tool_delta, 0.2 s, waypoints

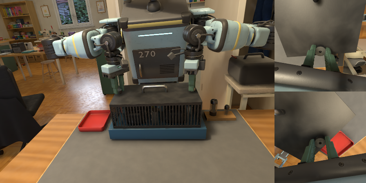R -110 302 708, 0 100 0, -69 0 -72, 26. L 201 302 673, 0 100 0, 41 0 91, 24. Base. Camera 691, -4 41 91, 100 9 0

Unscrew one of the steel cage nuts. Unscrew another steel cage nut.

R500500500500500504515 L499499500500500504515 B500500500
